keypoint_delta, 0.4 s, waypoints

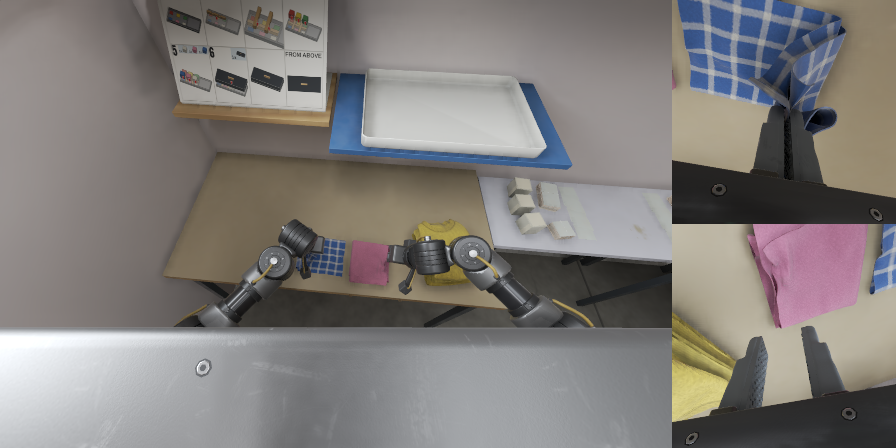R 187 730 305, -13 91 38, -98 -19 10, 30. L -88 750 349, 2 94 34, -99 -2 12, 3. Base. Head 0 60. Camera 1620, 0 87 50, 100 0 0

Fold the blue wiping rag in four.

R500500499499500502499500501 L530515497508500499499499500 B500500500 E500499
